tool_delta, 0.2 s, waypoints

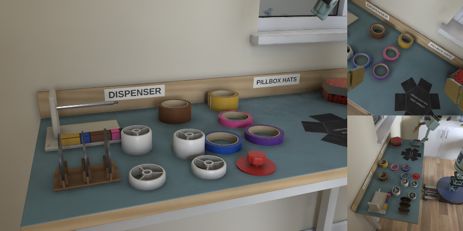R 363 16 754, -25 81 54, 76 -19 63, 176. Camera 350, 0 34 94, 100 0 0

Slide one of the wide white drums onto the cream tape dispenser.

R500500500500500500460
